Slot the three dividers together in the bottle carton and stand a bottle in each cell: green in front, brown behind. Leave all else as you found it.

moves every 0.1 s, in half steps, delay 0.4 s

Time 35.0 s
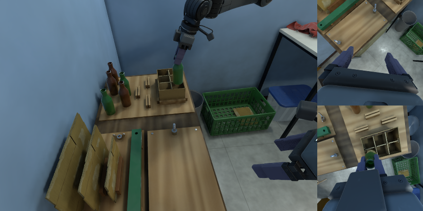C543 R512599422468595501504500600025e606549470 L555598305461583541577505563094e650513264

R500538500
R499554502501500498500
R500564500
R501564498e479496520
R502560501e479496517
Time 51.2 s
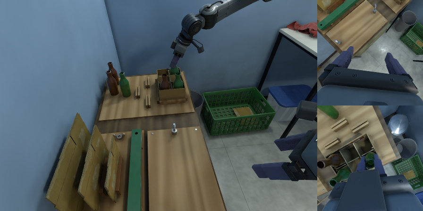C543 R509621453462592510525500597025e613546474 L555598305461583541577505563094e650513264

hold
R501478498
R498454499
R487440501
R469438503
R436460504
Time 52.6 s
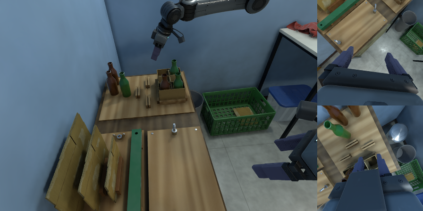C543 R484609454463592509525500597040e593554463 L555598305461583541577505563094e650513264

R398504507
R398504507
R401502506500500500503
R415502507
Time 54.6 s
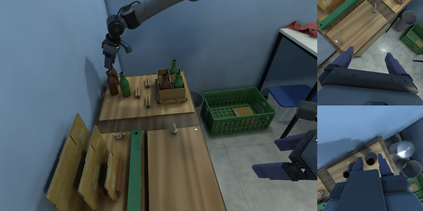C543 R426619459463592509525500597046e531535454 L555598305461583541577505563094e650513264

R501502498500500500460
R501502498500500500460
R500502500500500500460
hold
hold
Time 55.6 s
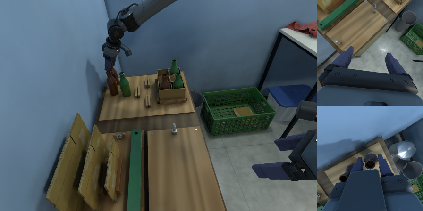C543 R425623459463592510525500597046e527532452 L555598305461583541577505563094e650513264

hold
hold
hold
hold
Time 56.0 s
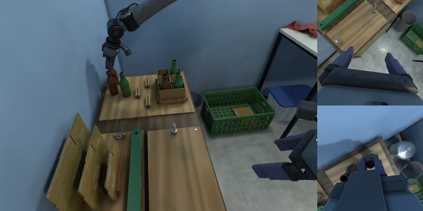C543 R425622459463592510525500597026e527532452 L555598305461583541577505563094e650513264

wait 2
R501482498
R501460498
R504434501
R510414500
R531414497
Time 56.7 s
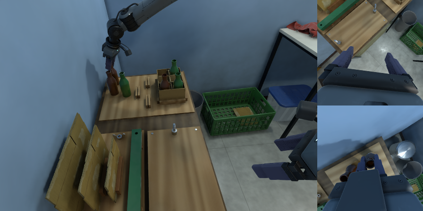C543 R425622459463592510525500597025e527532452 L555598305461583541577505563094e650513264

R552424495
R573450493
R587472490
R597492490
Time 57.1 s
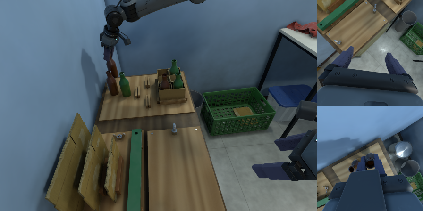C543 R427606459463592510525500597025e535538456 L555598305461583541577505563094e650513264

R599502491
R597506490
R597506490
R597508490
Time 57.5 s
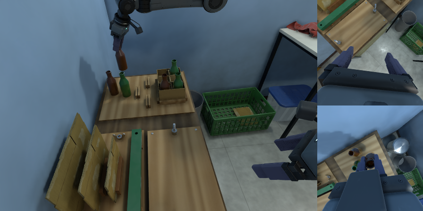C543 R444596457462592510525500597025e552548457 L555598305461583541577505563094e650513264

R597508490
R596506489
R593506489
R579504492
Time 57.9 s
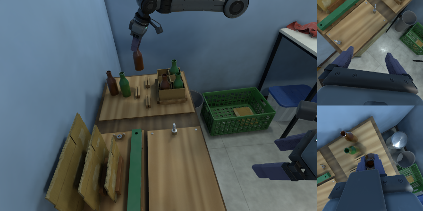C543 R466597455462592510525500597025e573554456 L555598305461583541577505563094e650513264

R558502494
R532502496e529492518
R517502497e512494514
Re505498503
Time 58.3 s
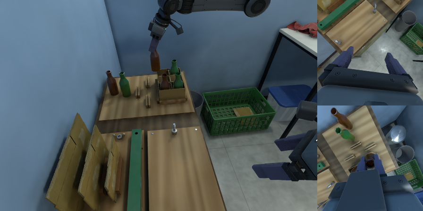C543 R487599452463592510525500597025e594555457 L555598305461583541577505563094e650513264

hold
hold
hold
hold
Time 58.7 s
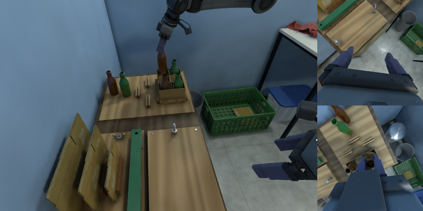C543 R494599452463592510525500597025e602553461 L555598305461583541577505563094e650513264

R500518500
R500538500
R502554501
R500562500
R500566500
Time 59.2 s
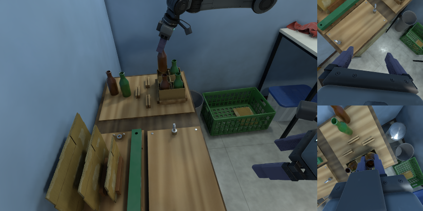C543 R494599452463592510525500597025e602553460 L555598305461583541577505563094e650513264

R500560500
R501546498
R501530498500500500515
R500512500
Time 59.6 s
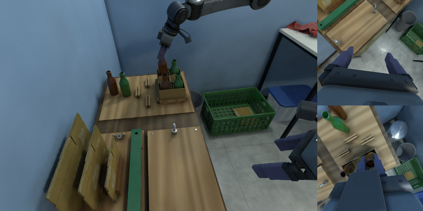C543 R494610452463592510525500597025e601551469 L555598305461583541577505563094e650513264

R500502500
hold
hold
hold
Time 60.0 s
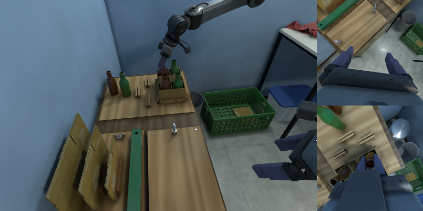C543 R494621452463592510525500597025e599550472 L555598305461583541577505563094e650513264

hold
hold
R500476500
R498452499
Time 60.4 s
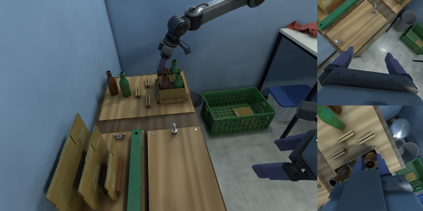C543 R494621452463592510525500597040e599550472 L555598305461583541577505563094e650513264

R483440493
R463442484500500497500
R433464473500498497500
R411494463501498496503
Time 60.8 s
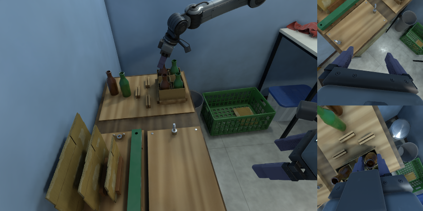C543 R494617452463592510525500597040e599550472 L555598305461583541577505563094e650513264

R402506459499498494500
R400506457498498496504
R403506457498498496500
R403506461500498497506
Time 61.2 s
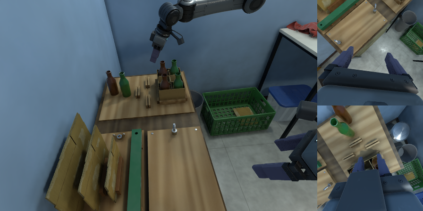C543 R483608447464593509525500597040e593553465 L555598304461583540577505563094e650513264

R415504465500498497500
R435504471
R461504483
R481502492500500500500
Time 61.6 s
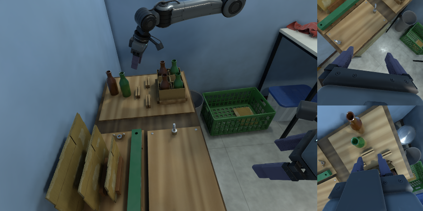C543 R461610438468594508523500597046e569553457 L555598305461583540577505563094e650513264

R495500497
hold
hold
hold
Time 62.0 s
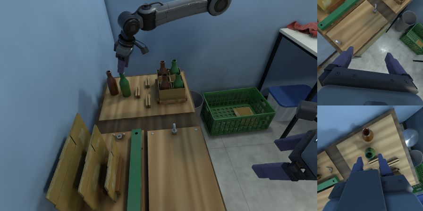C543 R449611433469595508523500597046e553549452 L555598305461583540577505563094e650513264

R497514500
R492528501
R491536503
R491540503
R491536503
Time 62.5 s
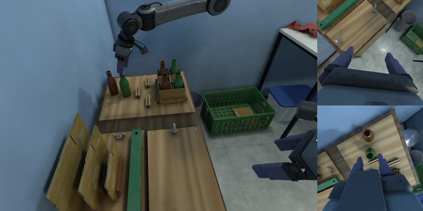C543 R448611433469595507523500597046e552549452 L555598305461583541577505563094e650513264

R492528501498500499460
R494516501498500499460
R498506499500500500460
hold
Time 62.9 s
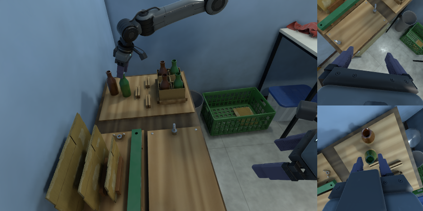C543 R447618433469595507523500597046e549548451 L555598305461583541577505563094e650513264

R500502500500500500462
hold
hold
hold
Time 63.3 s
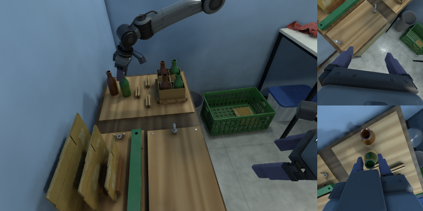C543 R445622433469595507523500597038e547547450 L555598305461583541577505563094e650513264

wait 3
R502478501
R502452501
R504426501
R514408500
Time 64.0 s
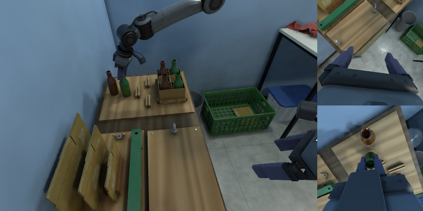C543 R445623433469595507523500597025e547546450 L555598305461583541577505563094e650513264

R540412501
R565428504
R589458506
R600482507
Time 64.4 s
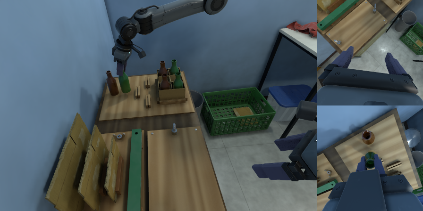C543 R446613433469595507522500597025e550548451 L555598305461583541577505563094e650513264

R605498507
R606504508
R605506507
R605508507
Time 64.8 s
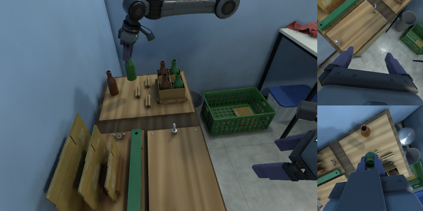C543 R459597434469595507523500597025e563553450 L555598305461583541577505563094e650513264

R605508507
R603506506
R587506505500502500500
R567504505
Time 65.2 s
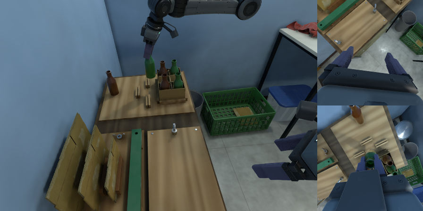C543 R480597436469595507523500597025e586556454 L555598305461583541577505563094e650513264

R542502503
R520502499
R506500499
hold
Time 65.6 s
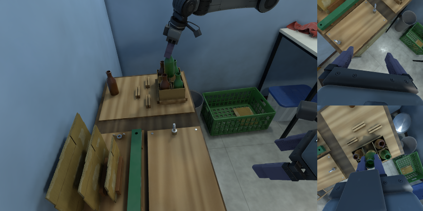C543 R504599437469595507523500597025e606552462 L555598305461583541577505563094e650513264

R500500500
hold
hold
hold
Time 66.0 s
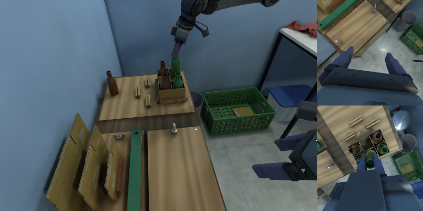C543 R510599437469595507524500597025e611549466 L555598305461583541577505563094e650513264

R502518501
R502538501e481492538
R500554500e472490551
R499562502
R503566500
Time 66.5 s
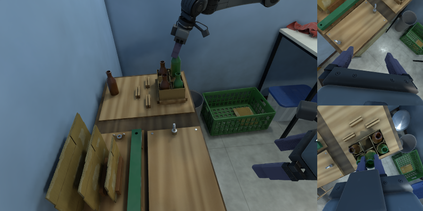C543 R510600437469595507524500597025e611549466 L555598305461583541577505563094e650513264

R502560501
R499546502
R498530499500500500515
hold
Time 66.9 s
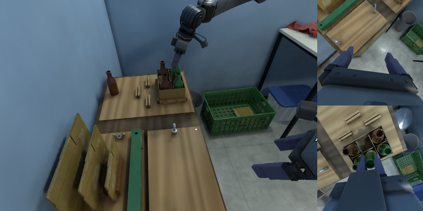C543 R510612437469595507524500597025e606547476 L555598305461583541577505563094e650513264

R500502500
hold
hold
hold
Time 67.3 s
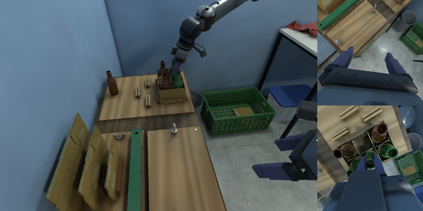C543 R510621438469595507523500597025e602546480 L555598305461583541577505563094e650513264

hold
hold
R500478500
R498456499
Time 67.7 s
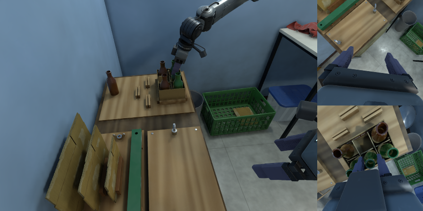C543 R510622438469595507524500597040e602546480 L555598305461583541577505563094e650513264

R488440499
R471436499
R440460499
R411490499502500501500
R395502500
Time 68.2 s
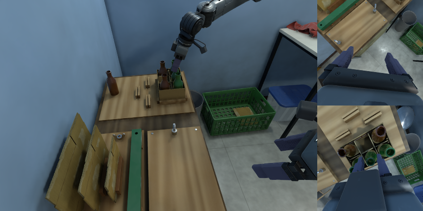C543 R510615438469595507524500597040e603546479 L555598305461583541577505563094e650513264

R394502502500500503503
R398502500500502503500
R398502500500502503500
R398502500500500503500
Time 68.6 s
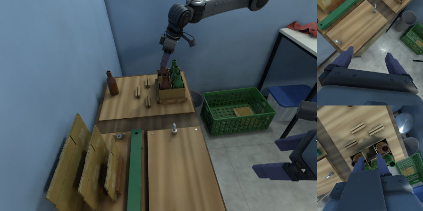C543 R495609437469595508523500597040e598552467 L555598304461583540577505563094e650513264

R398504500500500503500
R400504501500502503500e404478494
R397502501500502503500e404470491
R397502501500500503503
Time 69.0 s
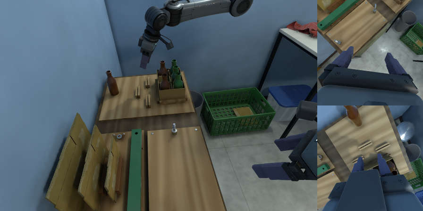C543 R472609437467594508524500597043e578554460 L555598305461583540577505563094e650513264

R402502497500500503500
R417502500500500503500
R436502501500500503500
R461502500
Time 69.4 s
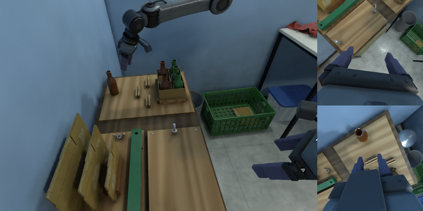C543 R449610438466594509525500597043e556550458 L555598305461583541577505563094e650513264

R482500497
R494500498
R500502500
hold
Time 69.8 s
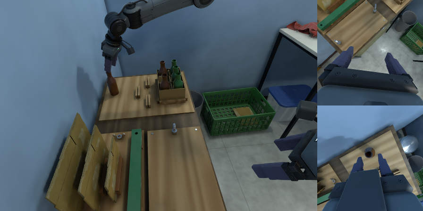C543 R432611438465593509525500597046e539541453 L555598305461583541577505563094e650513264

hold
R497514500
R494528501
R490536500
R489538502
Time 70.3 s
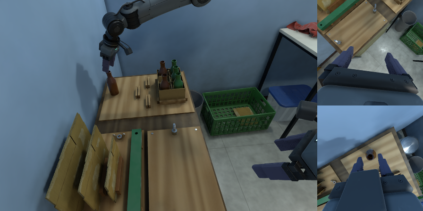C543 R431611438464593509525500597046e536540452 L555598305461583541577505563094e650513264

R491536503
R493528503
R497516500
hold
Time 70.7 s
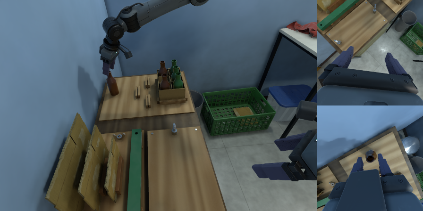C543 R430616438464593509525500597046e533538450 L555598305461583541577505563094e650513264

hold
R500500500500500500460
R500500500500500500460
R500502500500500500460
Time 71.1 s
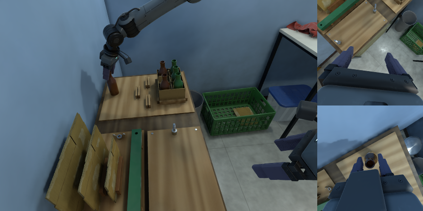C543 R428622438464593509525500597046e529534447 L555598305461583541577505563094e650513264

R500502500500500500460
R500500500500500500471
R500500500
hold
